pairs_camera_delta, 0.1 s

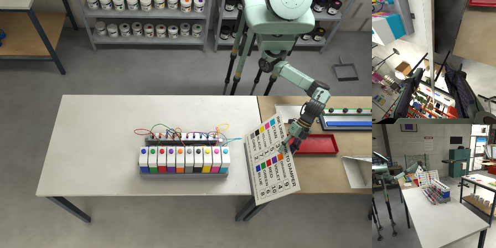R 488 130 1311, -38 83 41, 89 22 40, 51. Base. Camera 1434, 3 -51 -86

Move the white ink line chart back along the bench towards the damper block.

rotation rx=+0.3 ry=+0.4 rz=-0.2 grip=-40 | base forward=+0 left=+0 turn_left=+0.0
